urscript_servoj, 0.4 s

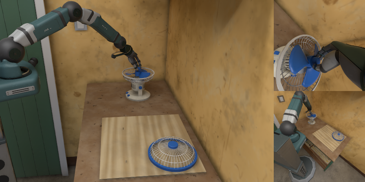R joints -11 60 70 5 -40, 793 136 202, 30 -34 -89, 74 67 -1, 25, tips 15 27 124, 24 67 125, 6 67 125. Torso joints 778. Base. Camera -33 -1189 777, 47 77 -43, 85 -52 1
servoj([-0.1967, 1.0518, 1.2242, 0.0933, -0.7042])
rq_move(189)
set_thumb([0.015, 0.027, 0.124])
set_index([0.024, 0.067, 0.125])
set_middle([0.006, 0.067, 0.125])
set_torso([0.778])
set_base([0.000, 0.000, 0.0000])

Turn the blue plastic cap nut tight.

servoj([-0.1491, 1.0500, 1.2384, 0.0864, 0.2181])
rq_move(235)
set_thumb([0.016, 0.039, 0.121])
set_index([0.023, 0.061, 0.124])
set_middle([0.006, 0.061, 0.123])
set_base([0.000, 0.000, 0.0001])
